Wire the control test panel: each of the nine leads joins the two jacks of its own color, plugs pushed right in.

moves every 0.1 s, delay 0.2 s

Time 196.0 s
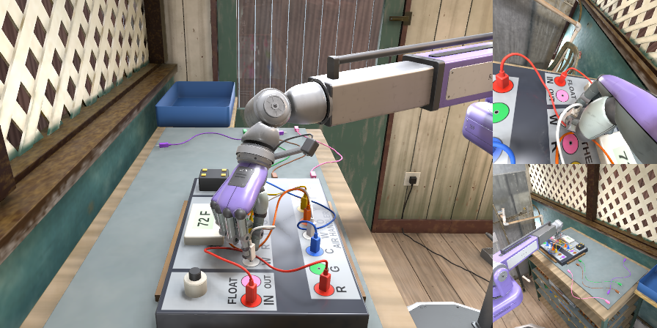C523 R499597385512599492443500418000t516539620i516562622m506534583r491531575l483531566e529545424

R502501503t506535478i508462481m500499496r500499496l500499496
R503503504t506537475i507461479m500499496r500499496l500499496
R503505503t507539474i506458476m500499496r500499496
R502506503500498499500m501499496r500499496
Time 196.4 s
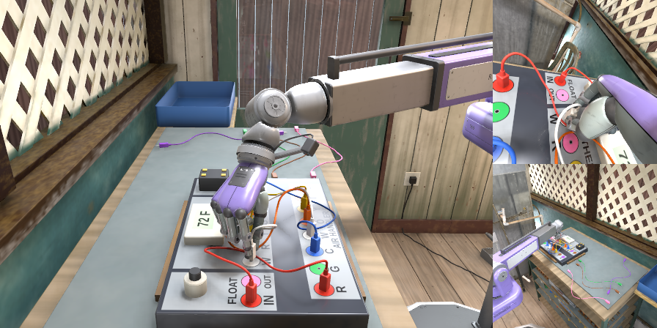C523 R499597385512599491443500418000t515540620i518561622m506533578r492529571l484530561e529546424

R501507503500491499500t509538475m501499496r500500496l500501498
R500507502501484500500m500499496r500500496
R499507502501481500500
R499507502501483499500m500500496r500500497
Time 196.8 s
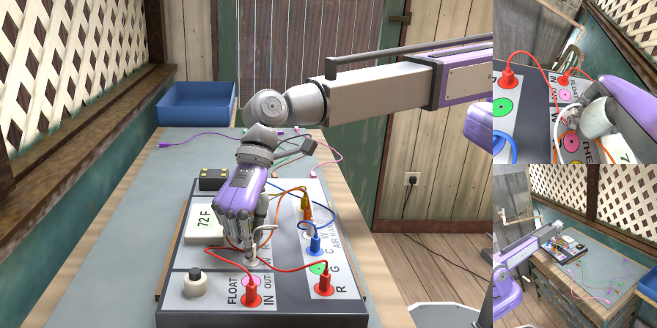C523 R499597386512599492450499413000t514541620i516562622m507533575r492529567l483530558e528546425

R500507502501490499500
R501507502501499499500
R501505502500509500500
R502504503500515500500
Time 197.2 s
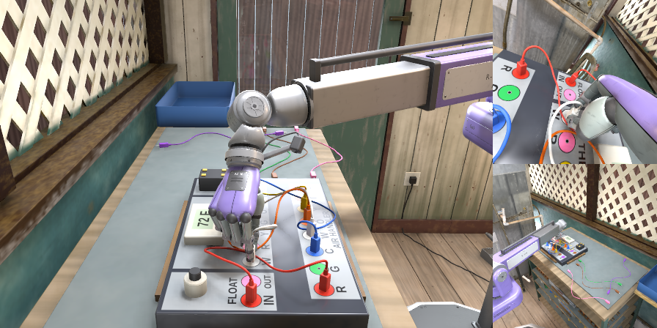C523 R499598386514599495468499405000t514541620i516562622m507532571r492529565l483531556e521547425

R502504503501518500500
R501504502501517500500
R501504502501510500500t511536476r500500498
hold
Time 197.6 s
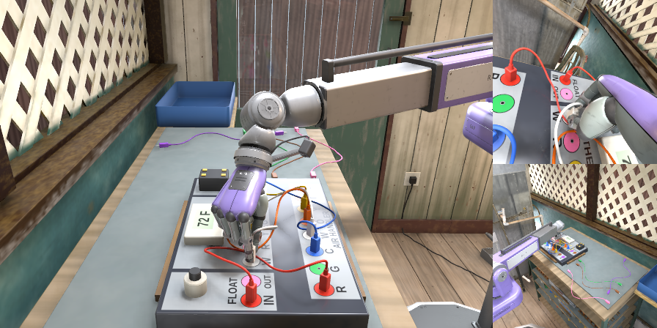C523 R499598385512599492448499414000t512542620i517562622m507533570r492529565l483531556e527547425

hold
R500506503
R500507503
hold
Rt513536476i509456476
hold
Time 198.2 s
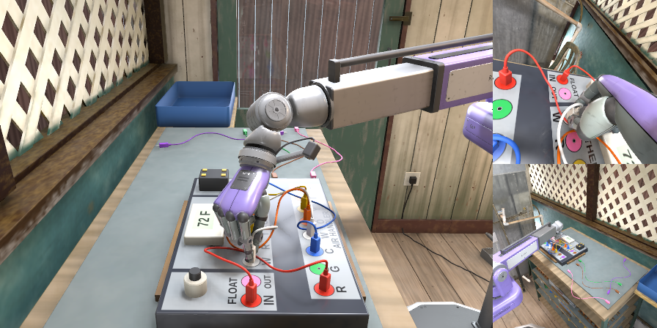C523 R500598385512599491444499417000t512542620i517562622m507533570r492528564l483531556e529547425

hold
R500505502t512530482i507463483
R499503502t512525487i505469488
R499500502t511522490i504473490
R499499502t510519491i503477492
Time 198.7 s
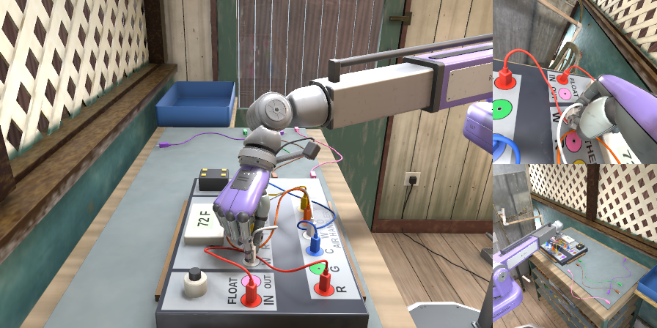C523 R499598385512599491444499417000t513541620i516562622m507532570r492528564l483531556e529547425

R500499502t507518492i503479493
Rt504516493i503481494
R502499501t502515494i503482495
Rt501514494i502483495
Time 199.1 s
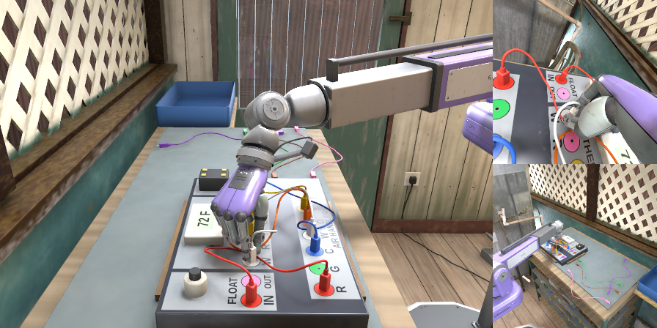C523 R499598385512599492444500417000t519540622i516563622m507532570r492528564l483531556e529547425

Rt501511496i502487497
Rt501504499i501495499r500500499
R501500501t501500500i500500499r500500501l499500500
Rt501499500i500501500r499500500l500500499
Ri500501500r500500499l501500500
Rt500499499i500501500r500500499l501500500
R501500501t500497499i500503500
Ri500503500
Rt500498500
Rt499496501m500500503r500500503l500500506
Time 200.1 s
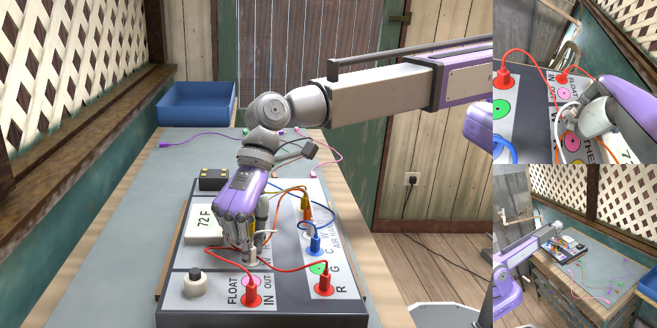C523 R499598386512599492444500417000t520538621i515565623m507532570r492528565l483531556e529547424

R501494501t497494501m500502507r500501506l500500505
R500488501t496494500m500501508l499501507
R500478502500501500500t497496500m499500509r499503506l500500507
R499469503t498498500i500499500m499502509r499502505l500501508
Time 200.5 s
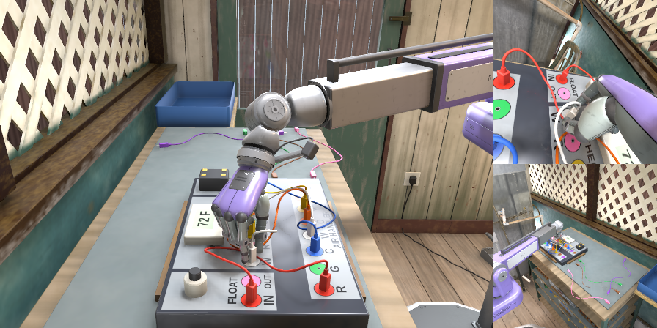C523 R499597386512599492443500417003t518532622i516567623m507533574r492529569l483531560e529545425

R499464508500502500500i500498500r499502505l500501506
R500463514500503501500t499499500i499501500m500503506r500501504l500501505
R502469523501507502500t499498500i499501500r500500502l500501502
R504479531502510502500r500500501l500501502
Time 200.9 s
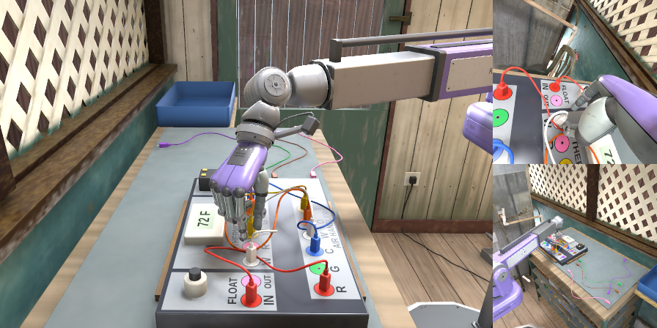C523 R498586387512599492442500419007t516529622i516567623m506535584r491531575l482532567e529537426

R507488539503513502500t500499500
R508495545503515503500
R509498549504517504500l500500501
R508500549505517504500
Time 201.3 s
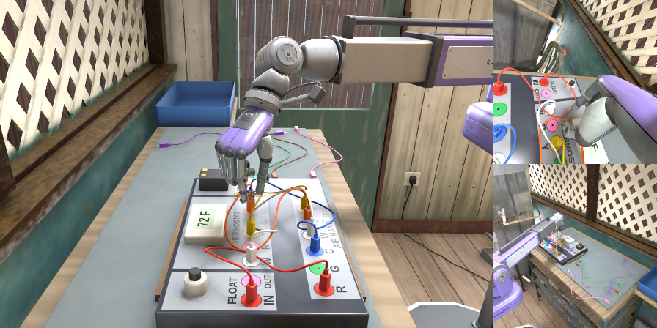C523 R499577399508599493431500427010t515528622i515568623m506536587r491532578l482532570e535528434

R508500548505516503500
R508500549505517502500
R509501549505517502500
R508502549505517503500
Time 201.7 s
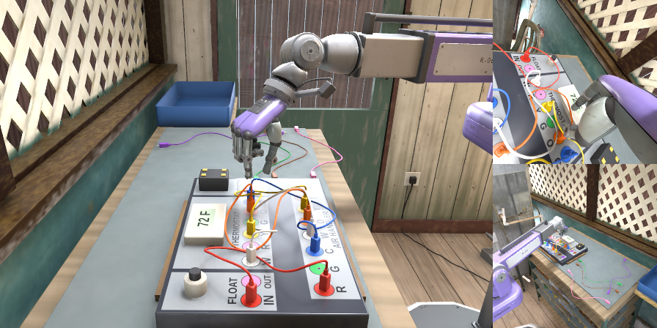C523 R502577420502600497416500446009t515528622i515568623m506536587r491532578l481532570e547528447

R508502549506517502500
R508502550506517501500
R507503549506517501500
R507504549506517501500
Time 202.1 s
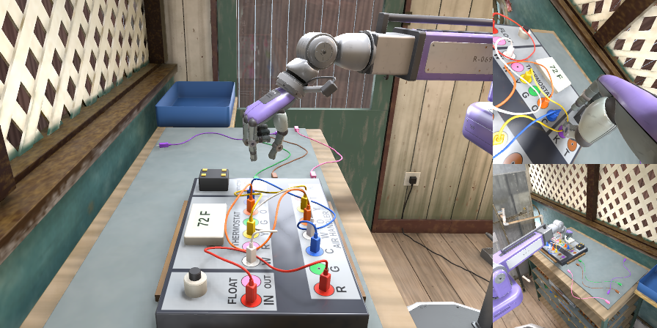C523 R505577441499600504405500469009t515528622i515568623m506536587r491532578l481532570e556528457

R507504549506517501500
R507503549506517500500
R507504549506517499500
R507505549506517499500
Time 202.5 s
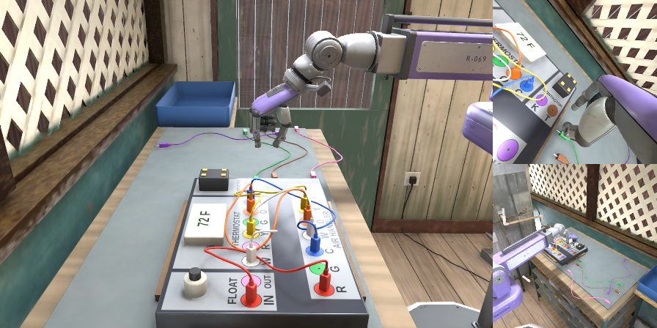C523 R508579462499599512400500494009t515528622i515568623m506536587r491532578l481532570e561530465

R506505549506517499500
R506506549506517499500
R507507549506517498500
R507506549506517498500
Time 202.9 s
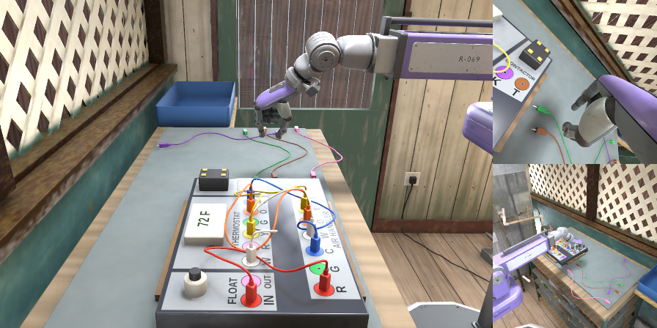C523 R511581486505598520402500522009t515528622i515568623m506536587r491532578l481532570e562532476

R506506549506517498500
R505507549506517497500
R505508550505517497500
R506509550505517497500
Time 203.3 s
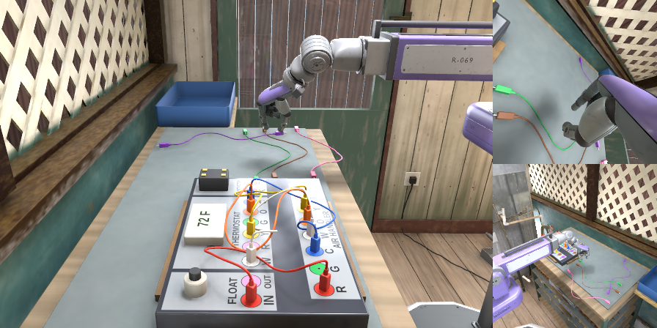C523 R514583504512596524410500543009t515528622i515568623m506536587r491532578l481532570e560534483

R506509549505517496500
R505509549505517496500
R505509550505517496500
R506510550504517496500
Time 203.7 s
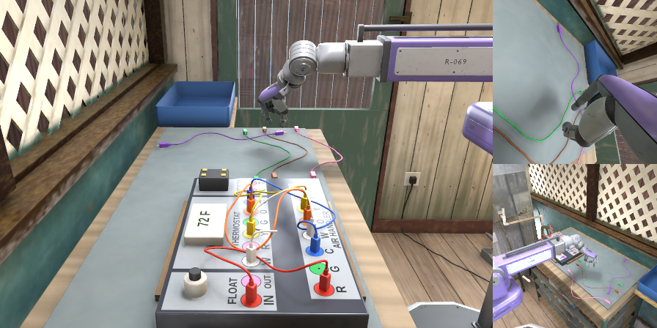C523 R517587525522594526423501564009t515528622i515568623m506536587r491532578l481532570e554538494

R505510550504516496500
R505510550504516495500
R505512549503516495500
R505513546502516495500
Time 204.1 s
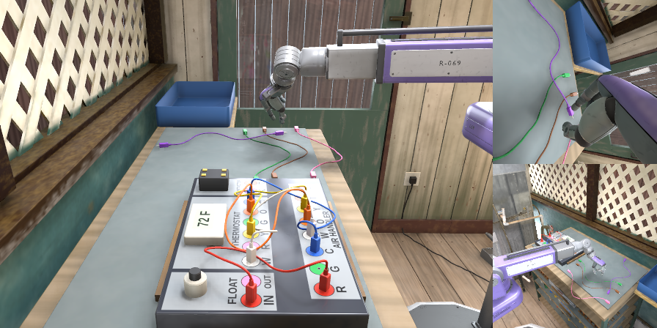C523 R519591546534591524441500581009t515528622i515568623m506536587r491532578l481532570e546542508

R504512538502513496500
R503512529502510497500
R502510518502506498500
R501507508
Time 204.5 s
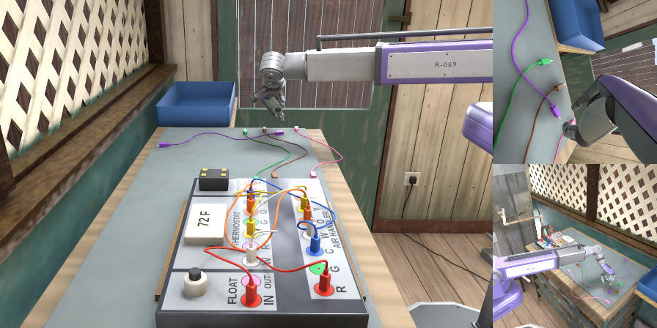C523 R521596565544588518461501592009t515528622i515568623m506536587r491532578l481532570e537547524

R501503502
R501500500500500500500
hold
hold
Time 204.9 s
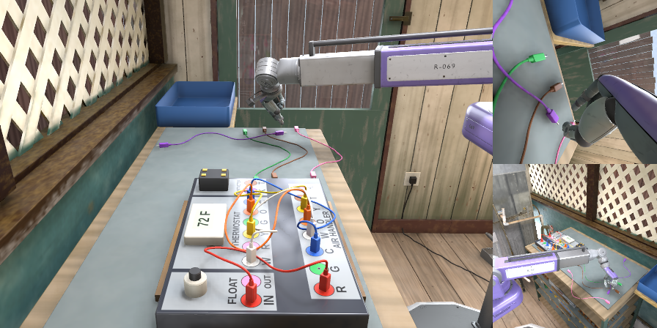C523 R522599570547587517466500594009t515528622i515568623m506536587r491532578l481532570e534551528

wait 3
R501500499
hold
hold
R500501500501501498500
R499504500502501494500
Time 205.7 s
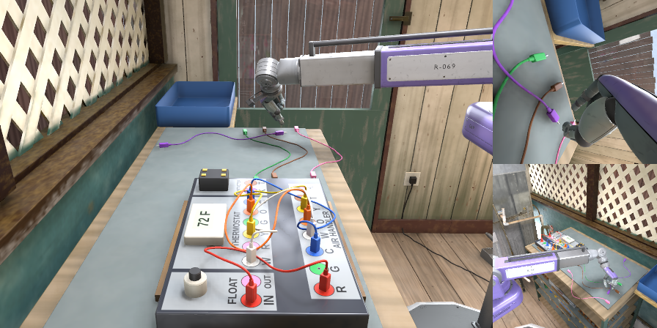C523 R522599570547587517466500594009t515528622i515568623m506536587r491532578l481532570e534551528

R498507500503501489500
R498510499505501485500
R498512499506501483500
R498513500506502483500
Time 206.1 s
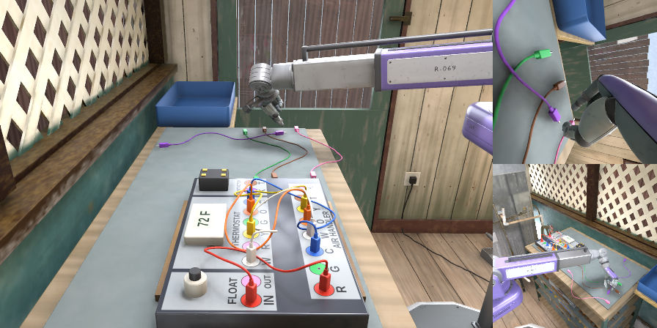C523 R522602570557580519467500595009t515528622i515568623m506536587r491532578l481532570e530554527

R498512500505502485500
R499512499504501488500t500502500i500501500
R500511500502500492500t500505500i500498500
R500509500501500496500
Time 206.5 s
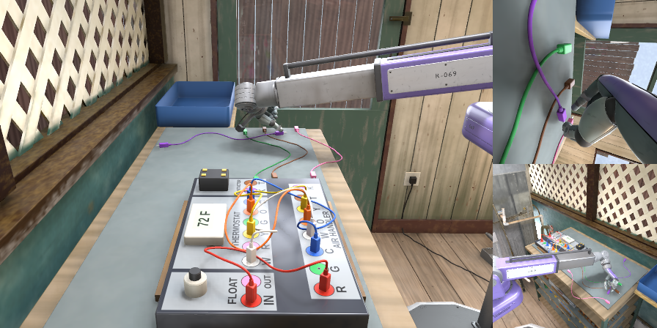C523 R521607570574563524470500595009t515528622i515568623m506536587r491532578l481532570e519566525

R501507500t500504500
R501504500t500504500i501497500
Rt500504500i501497500
Rt500504500i500497500
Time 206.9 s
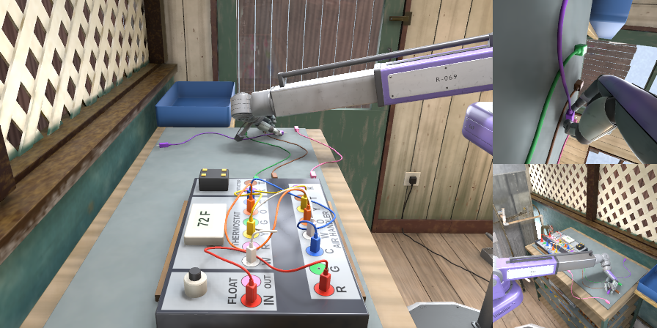C523 R521610570578558525470500595004t515533622i515566623m506536587r491532578l481532570e516572524

Rt501505500i500496499
Rt501505500i500495499
Rt501505500
Rt501503499i499503501
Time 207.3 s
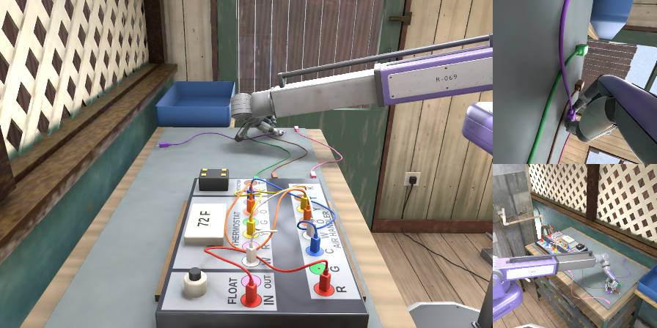C523 R521611570578558525470500595000t514536623i516562622m506536587r491532578l481532570e516572524

Rt502507497i500499500m500499498r500499498l501500499
Rt502509496i501496499m500498496r500499496l502499496
Rt502505498i501496499m500498496
Rt501505499i501494499m500498496r500499496l502499496
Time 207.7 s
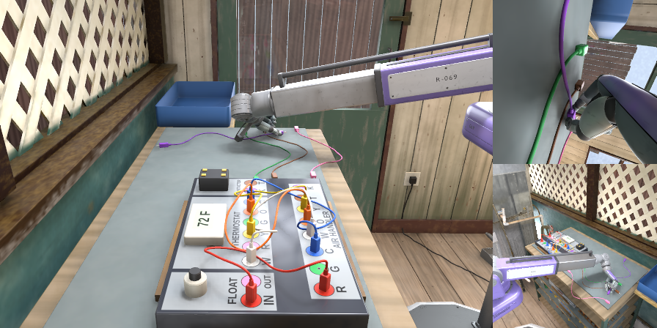C523 R521611570578558525470500595000t514538622i516563622m506536586r491531577l482532570e516572524

Rm500498496r500499496l501499496
R501497500499499502500m500498496r500499496
R501494499499499503500m500498496r500499496
R501490497498497505500
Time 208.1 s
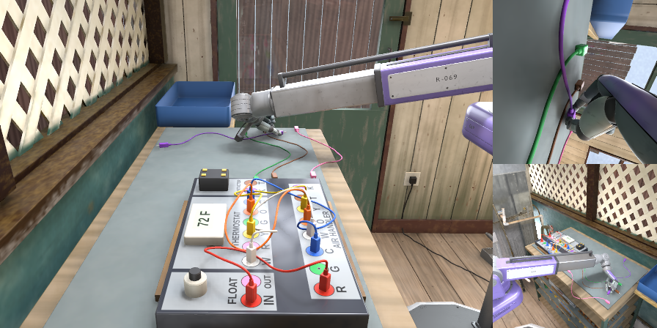C523 R521611570577558525470500595000t514538622i516562622m506534583r492530573l483531564e516572524

R500486492498496507500i500497500m500499496r500500496
R500482484497495509500
R498480476496494510500
R496481467496493510500
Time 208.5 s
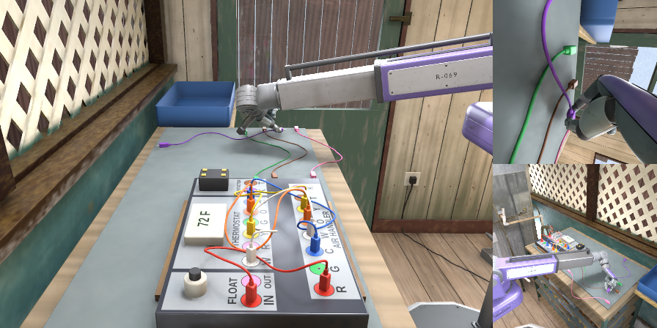C523 R521606567571565526465500594000t515537622i516562622m506533579r492530570l483530562e520567523

R495482460495493510500
R494483456495493511500
R494485456494493511500t500507498i501495499m500500498l501501500
R495487457493493512500t500508497i501494499r500500497
